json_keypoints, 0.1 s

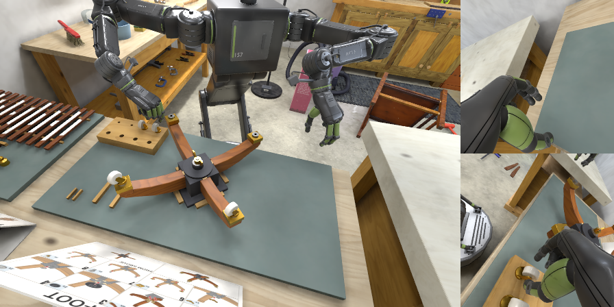R 206 -406 865, 0 1 -100, 49 87 1, 21, tips 15 22 125, 15 72 126, 7 44 74, -10 40 66, -22 39 59. L 501 100 943, 0 0 -100, -97 -26 0, 56, tips 15 -12 125, 24 -82 125, 7 -83 125, -10 -40 66, -21 -39 59. Base. Camera 922 -345 1385, -65 24 -72, 28 96 7
{"right": {"points": [205.8, -407.3, 985.1, 195.5, -424.3, 865.0, 215.6, -388.2, 865.3], "thumb": [15.4, 21.6, 124.8], "index": [15.2, 72.0, 125.8], "middle": [6.5, 43.9, 74.4], "ring": [-9.9, 39.8, 66.1], "little": [-21.6, 39.3, 59.2]}, "left": {"points": [501.0, 99.8, 1063.3, 464.2, 90.6, 943.3, 537.3, 110.0, 943.3], "thumb": [15.4, -11.7, 124.6], "index": [23.9, -82.0, 125.3], "middle": [6.7, -82.6, 125.2], "ring": [-10.2, -40.2, 65.6], "little": [-21.2, -39.2, 59.3]}, "base": [0.0, 0.0, 0.000]}

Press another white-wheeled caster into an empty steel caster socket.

{"right": {"points": [205.8, -407.4, 985.6, 195.5, -424.7, 865.5, 215.9, -388.2, 865.7], "thumb": [15.3, 21.7, 124.8], "index": [15.2, 71.8, 125.8], "middle": [6.5, 44.0, 74.5], "ring": [-9.9, 39.7, 66.1], "little": [-21.4, 39.3, 59.2]}, "left": {"points": [500.6, 100.0, 1063.4, 463.9, 90.8, 943.4, 537.0, 110.2, 943.4], "thumb": [15.3, -11.8, 124.6], "index": [23.9, -82.8, 125.3], "ring": [-10.3, -40.1, 65.6], "little": [-21.5, -39.2, 58.7]}}
